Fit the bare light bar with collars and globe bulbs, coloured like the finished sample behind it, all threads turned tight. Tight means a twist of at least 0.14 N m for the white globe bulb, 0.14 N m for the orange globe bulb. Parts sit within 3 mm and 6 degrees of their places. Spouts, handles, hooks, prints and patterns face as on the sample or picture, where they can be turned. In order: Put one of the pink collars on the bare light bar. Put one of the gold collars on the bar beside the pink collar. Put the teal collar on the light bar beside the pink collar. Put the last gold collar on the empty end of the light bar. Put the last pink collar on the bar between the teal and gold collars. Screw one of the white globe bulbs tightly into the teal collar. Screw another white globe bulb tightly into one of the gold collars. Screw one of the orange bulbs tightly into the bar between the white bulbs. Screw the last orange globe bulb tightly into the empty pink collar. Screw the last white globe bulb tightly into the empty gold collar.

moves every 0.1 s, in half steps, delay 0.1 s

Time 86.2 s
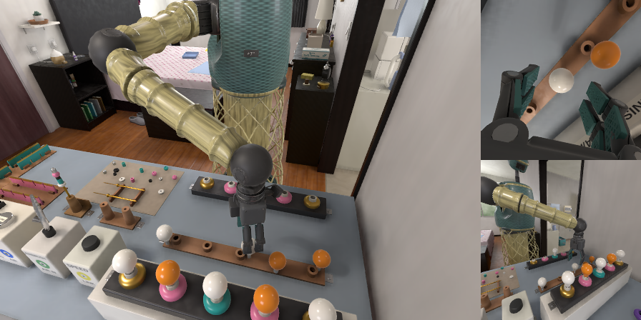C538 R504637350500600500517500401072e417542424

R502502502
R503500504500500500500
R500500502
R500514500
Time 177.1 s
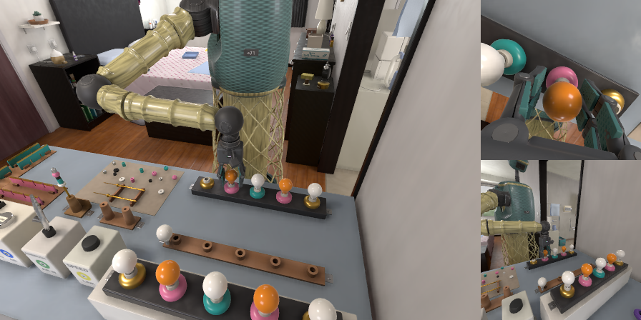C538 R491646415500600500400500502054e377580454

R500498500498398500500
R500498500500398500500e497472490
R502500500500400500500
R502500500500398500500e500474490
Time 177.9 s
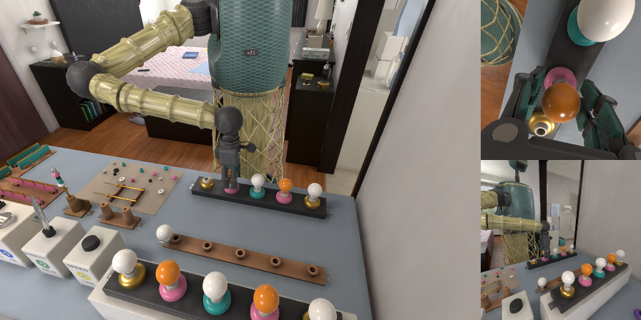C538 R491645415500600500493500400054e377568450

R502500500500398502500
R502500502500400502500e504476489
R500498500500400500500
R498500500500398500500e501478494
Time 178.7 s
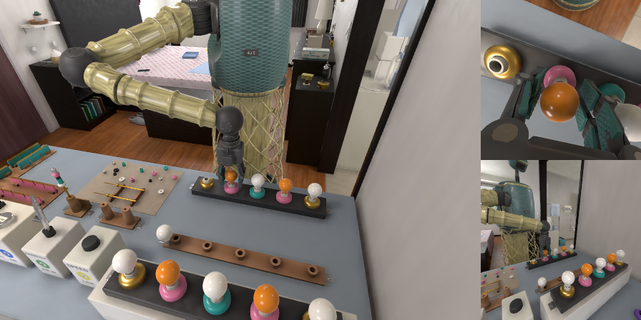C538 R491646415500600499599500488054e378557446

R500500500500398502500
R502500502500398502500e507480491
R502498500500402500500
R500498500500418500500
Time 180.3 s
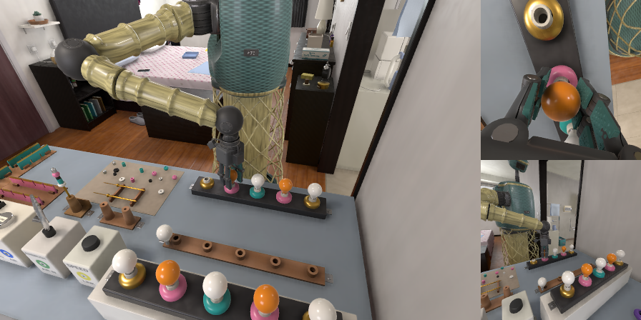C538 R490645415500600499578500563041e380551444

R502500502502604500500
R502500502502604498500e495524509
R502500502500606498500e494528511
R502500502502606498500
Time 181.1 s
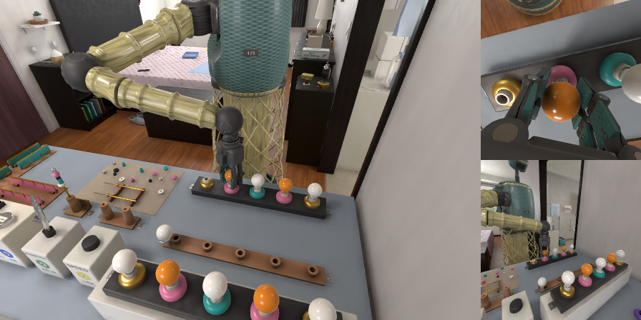C538 R490646415500600500564500423041e378561447

R504500501500604498500e498528510
R504500501500606498500
R504500501500606498500e498532512
R504500501500604500500
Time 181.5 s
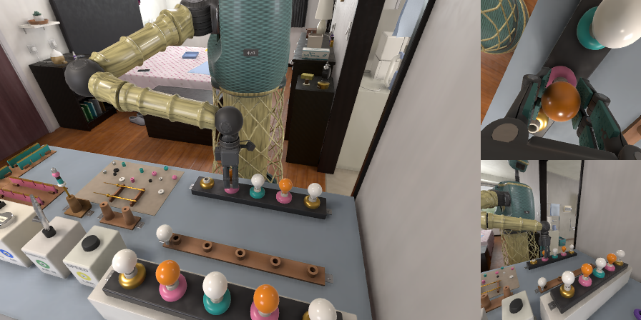C538 R490646415500600500481500402041e377568450

R504500501500604498500e500532512
R504500501500606498500
R504500499502606498500e500532512
R504500499502606498500
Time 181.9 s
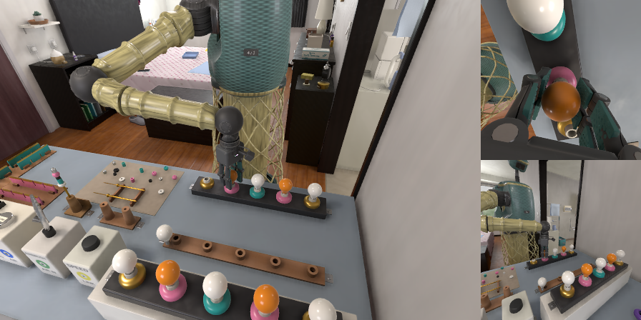C538 R490646415500600500423499436041e377573451

R504500499500604498500e502532512
R504500499502604498500
R504500499502604498500e500534514
R504500499500594498500
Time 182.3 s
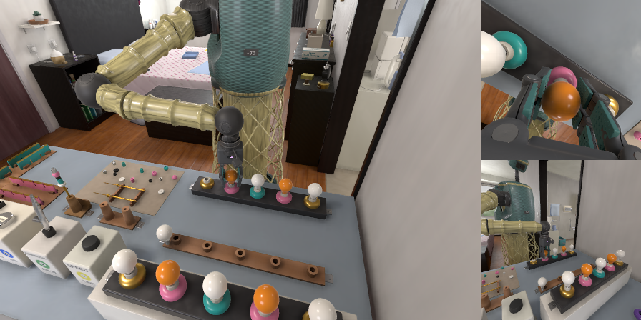C538 R490646415499600500400499508041e377579453

R504500499500580498500e500528514
R504500499500562498500
R504500499500546498500
R504500499500528498500
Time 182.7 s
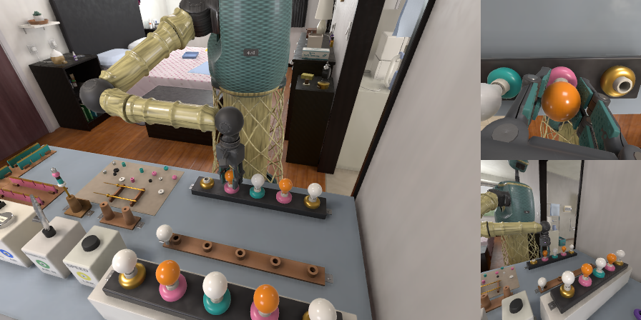C538 R490646415499600500418499558041e378584456

hold
R502500502500496500500
hold
hold
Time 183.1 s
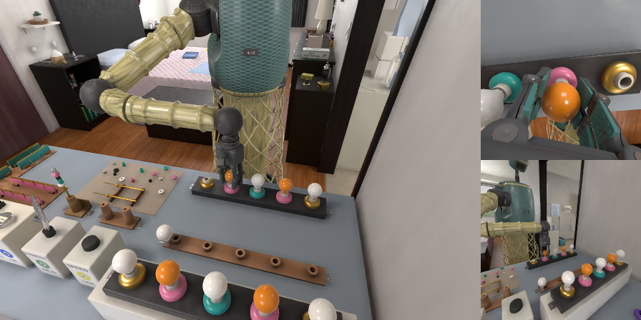C538 R490646415500600500420500561041e378584456

hold
hold
R502500500500508500500
R502500500500516500500
R502500502500514500500
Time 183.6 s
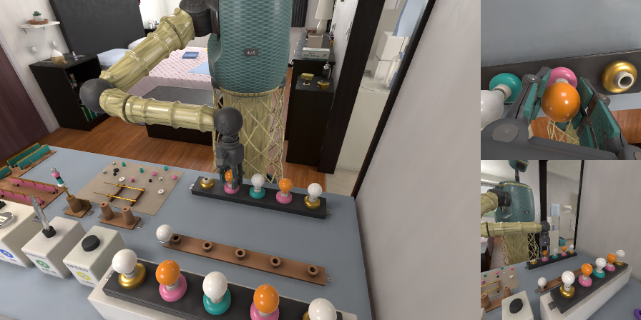C538 R490646415500600500422500563041e378584456

hold
R502500500
hold
R502500500500506502531
hold
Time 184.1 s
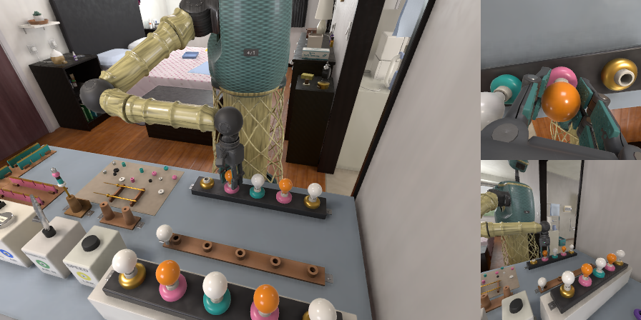C538 R490646415500600500424500565041e378585456

hold
hold
hold
hold
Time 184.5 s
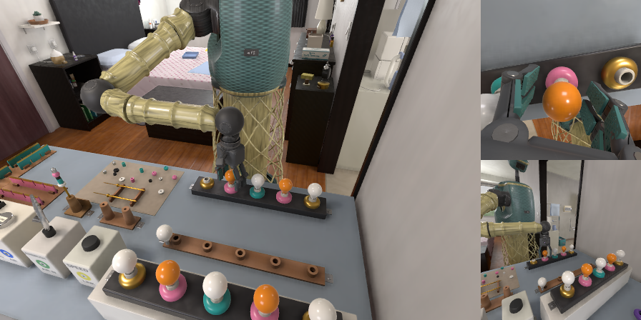C538 R490646415499600500425499567072e378585456

R500496500
R495476495
R488456486e490482500
R471452466500496500500e482476503
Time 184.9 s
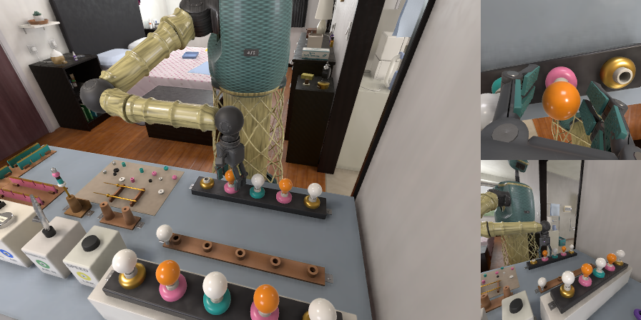C538 R490644415499600500426499567072e378584456

R456458448500488500500
R455474446500468500500
R461488453500444500500
R461496455500426500500e484474502
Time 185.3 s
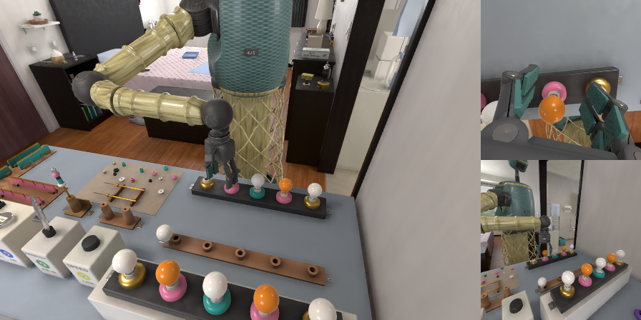C538 R481635404500600500415499553072e373575456

R458498452498416500500e484476504
R456500450498412500500e484474504
R456502450500412500500e488474502
R458502450500412500500e490474500
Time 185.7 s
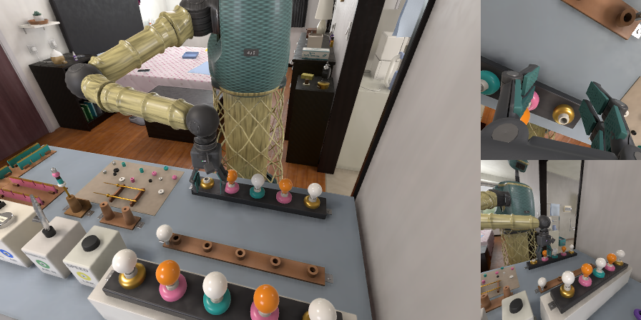C538 R473635395500600500400500501072e370571457

R458500450500410500500e492478499
R458498450498410500500e494480499
R456500452498412500500e494480499
R458500452498414500500e496482499
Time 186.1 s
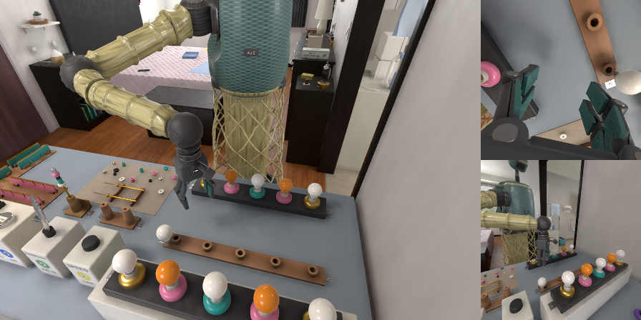C538 R462636383500600500426500433072e368565456

R458500452498414500500e499484496
R459502454500414502500e499484496
R461502453500414502500e500464490
R463500453498418500500e502460488
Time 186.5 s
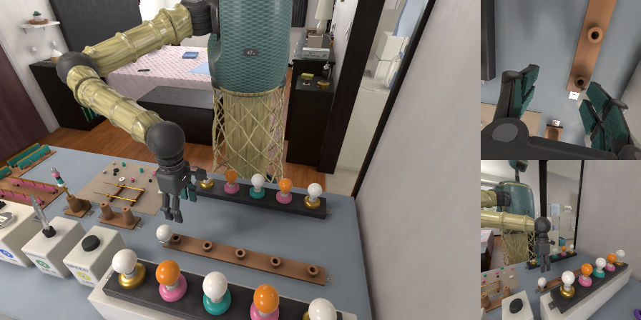C538 R453636373500600501482501402072e368560455

R463500457498426500500
R466506463500446500500
R471508468500468500500
R483508480498486500500
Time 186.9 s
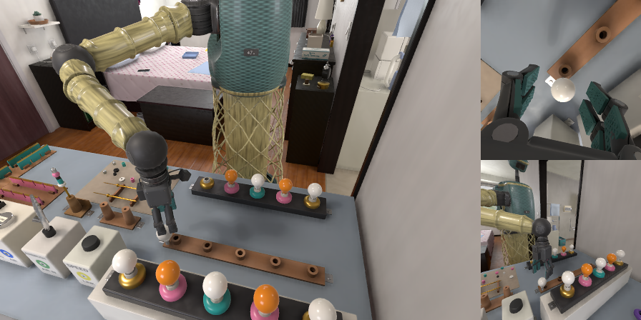C538 R446637364500600500526500404072e369557453

R495502493498496500500
hold
hold
R502518502
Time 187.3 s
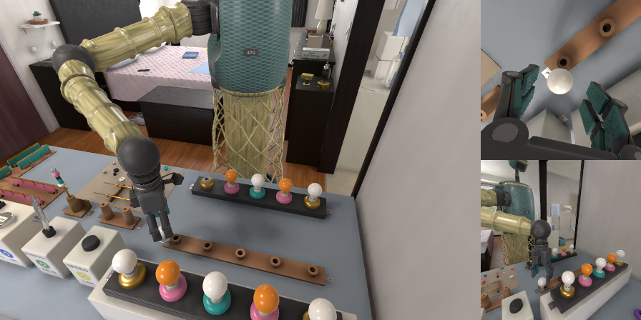C538 R443638362500600500532500405072e369557453

R502538502
R503552504
R502554502
R502548502
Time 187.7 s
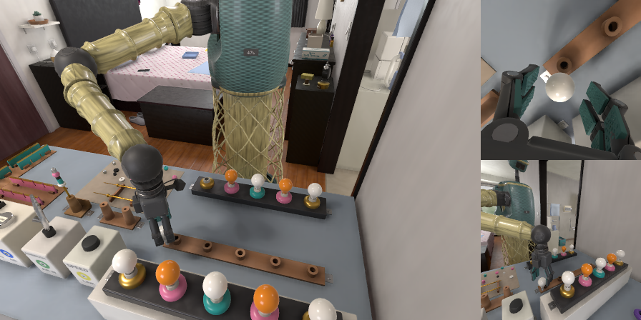C538 R444646362500600500532500405072e371561453

R500532502e506520499
R500514500
hold
hold
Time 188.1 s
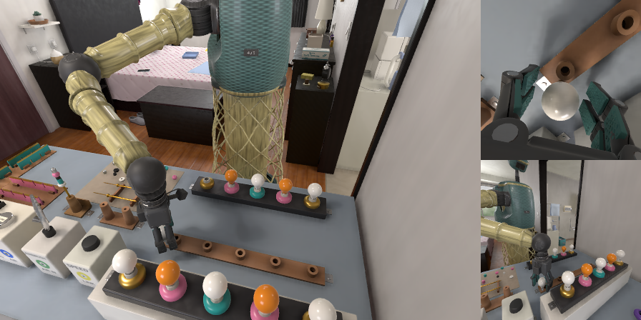C538 R444652362500600500532500405072e371563453

hold
R500500500500500500465
hold
hold
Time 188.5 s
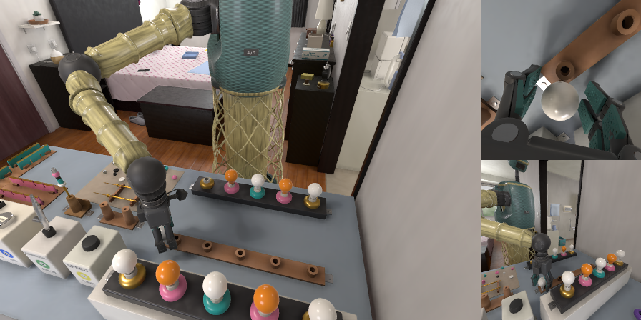C538 R443652362500600500532500405058e371563453

R502498502
hold
hold
R500488500500500500495
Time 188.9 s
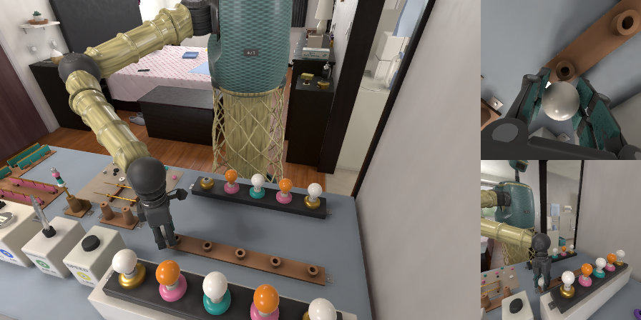C538 R444652362500600500532500405041e371563453

R500470500
R505460507500496500500
R511462521500488502500
R517472534500472502500
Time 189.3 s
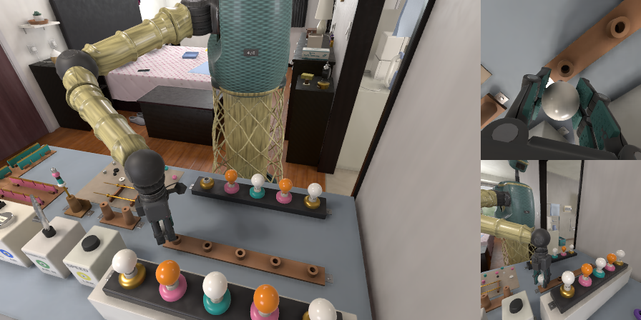C538 R444646363500600500534500406041e370561453

R523480545502454500500e484490513
R527484557502434500500e480494517
R535486572500414500500e480492517
R541486583500404500500e480488517
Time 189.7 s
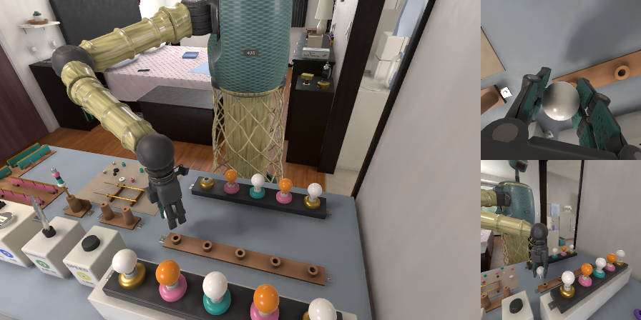C538 R449642374499600500569500428041e367558456

R541488587502402500500e482486515
R541490587502400500500e484484513
R541490587502398500500e487488510
R541490587502398502500e493490505
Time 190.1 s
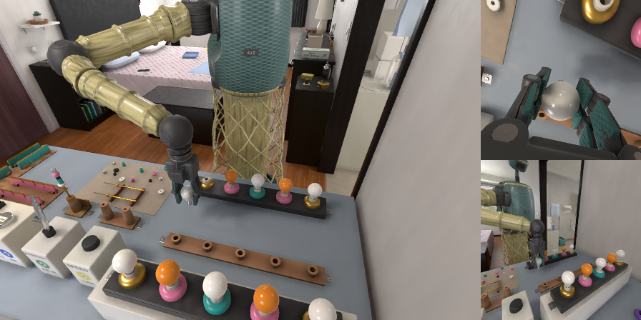C538 R458640393500600499600500494041e362555459

R541490587502398500500e493490505
R539492581502406500500e496492503
R535494572502418500500
R529498558500440500500
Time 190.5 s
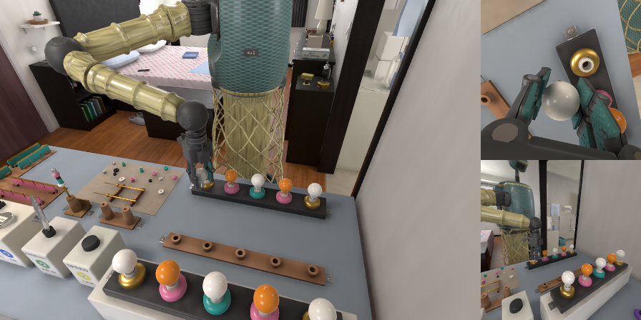C538 R467637412500600500574500567041e361552460

R523500547500466500500
R517500530502486500500
R508500513502496500500
hold
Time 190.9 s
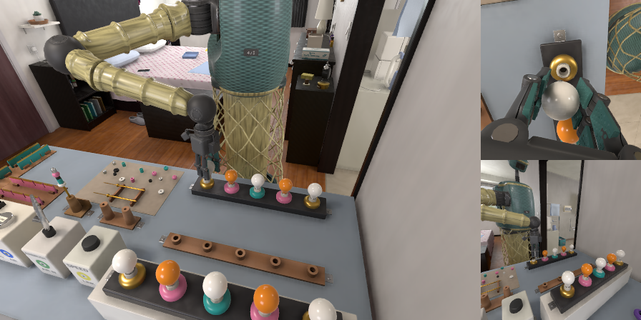C538 R471638419500600500562500578041e361552460

R500500500500500500500
hold
R498500502
R495502505
R493504505
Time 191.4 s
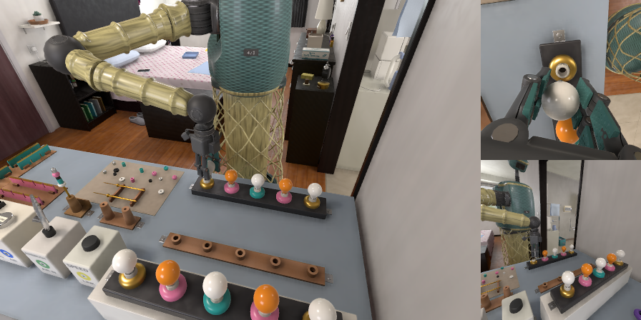C538 R470638419500600500562500579041e361552460

R493502507
R493502507
R493502507
R493504505
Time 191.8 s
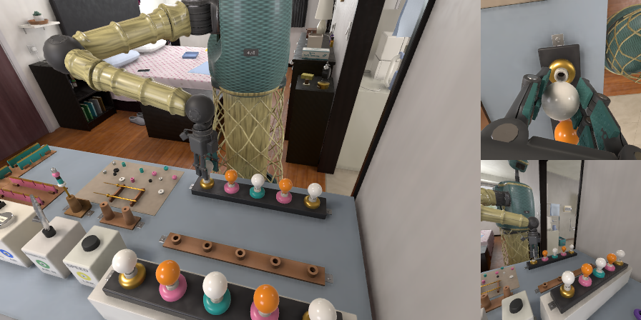C538 R469638421500600500562500578041e360552461

R493506505e493508509
R495508505
R498508502
R502510500
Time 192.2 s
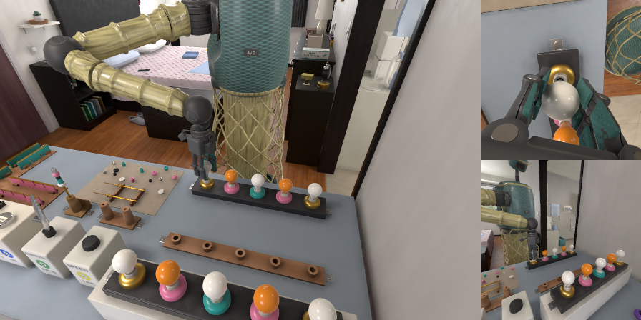C538 R467640422500600500562500578041e358553463

R502510500
R502510500
R502510500
R502512500
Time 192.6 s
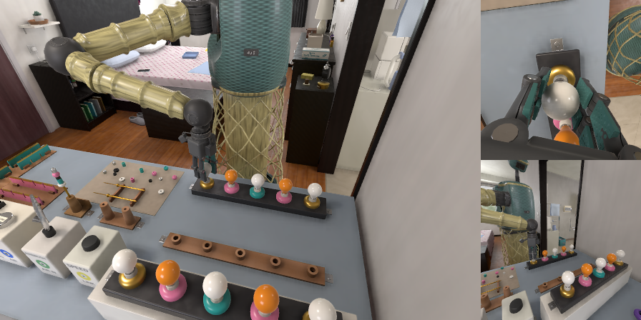C538 R467642422500600500562500578041e359554463

R500510500
R502500500
hold
hold
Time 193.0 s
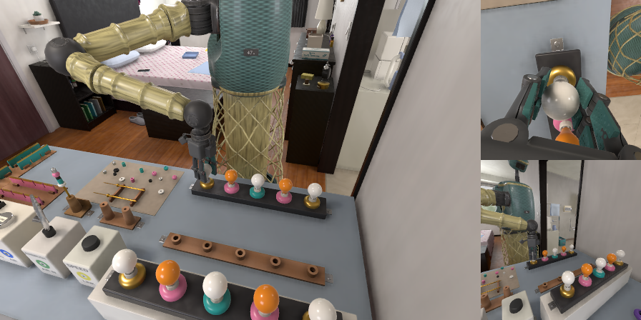C538 R467643422500600500562500578041e359554463

hold
hold
hold
R502500502498524500500
R502500502498550500500
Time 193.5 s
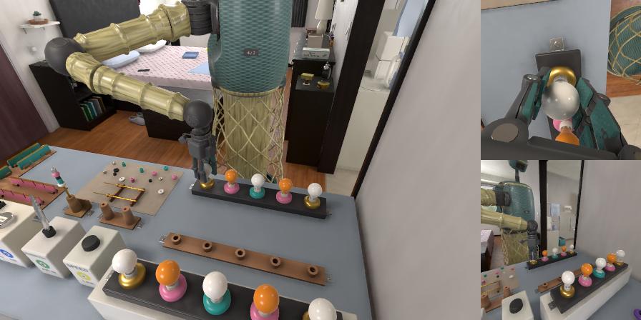C538 R467643422500600500562500578041e359554463

R502500502500576500500e497516507
R502500502500594500500
R502500502500602500500e501522506
R502500502500604500500
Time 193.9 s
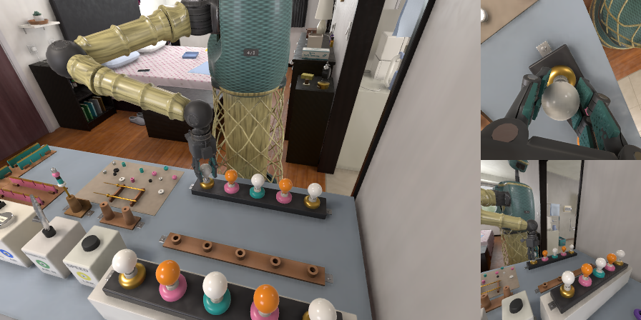C538 R467643422500600500593500537041e359556464

R502500502500604500500e497522509
R502500500500604500500
R502500500500604500500e501522506
R502500500500604500500
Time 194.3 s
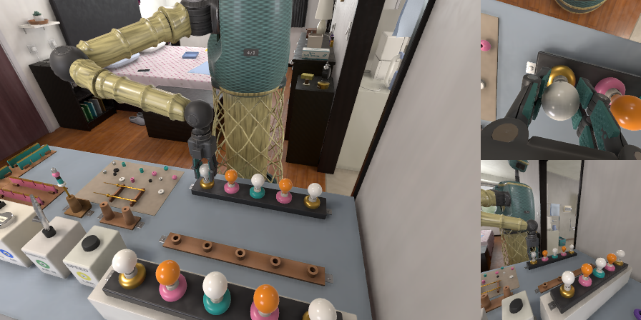C538 R467643422500600500592500461041e358561465

R502500500500604498500e498522510
R502500500500602498500
R502500502500604498500e500524510
R502500502500604498500
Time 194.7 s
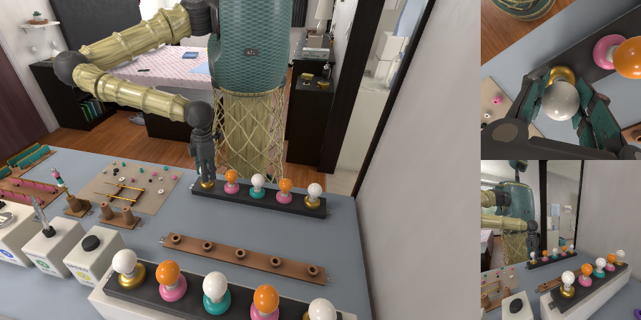C538 R467643421499600500529500404041e358566467

R500500502500604498500e500522510
R500500502500602498500
R500500502500602498500e502522510
R500500502500604498500
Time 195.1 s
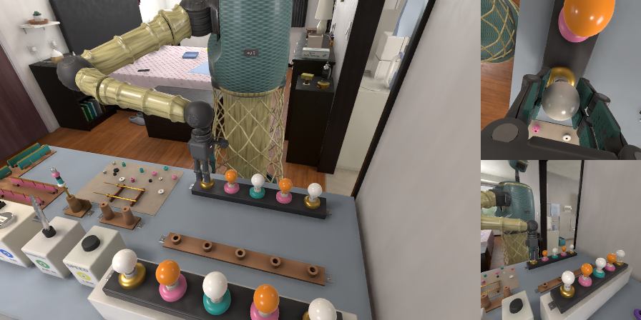C538 R467643421499600500462499407041e358569468

R500500502500604498500e500524512
R502500502500604498500
R502500502500604498500e502524510
R502500502500604498500
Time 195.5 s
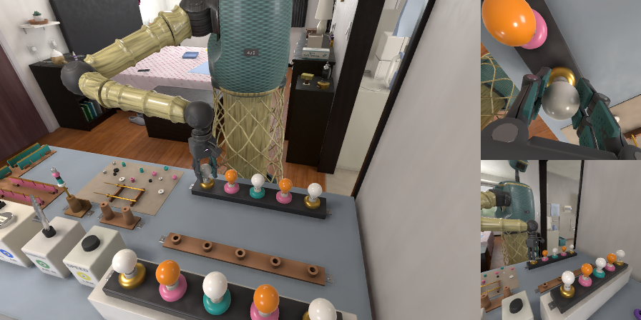C538 R467643421499600500408499461041e359574470

R500500502500604498500e500524514
R502500502500600498500
R502500502500584498500
R502500502500562498500e500518510
